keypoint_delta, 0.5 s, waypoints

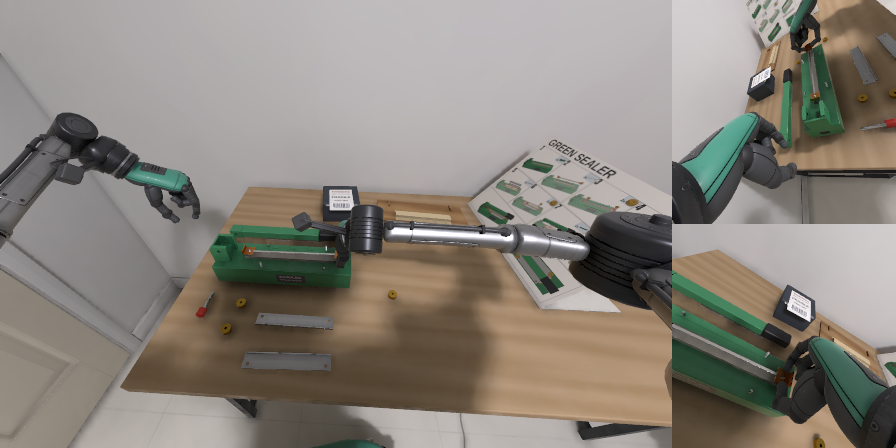R 20 415 360, -14 99 4, 10 -2 99, 9, tips 17 30 106, 18 63 109, 7 45 63, -10 43 56, -22 42 51. L -354 346 418, 0 100 -1, -93 0 -37, 14, tips 15 -26 124, 15 -67 125, 6 -43 74, -10 -40 66, -21 -39 59. Base. Head -10 33. Camera 490, 2 66 76, 100 -2 0

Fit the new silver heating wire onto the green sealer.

R502511500497498510495499492t501505497i501493496m500500501r500500500l500500500 L500500500504500502495500498t500500500i500500500m500500500r500500499l501500500 B500500500
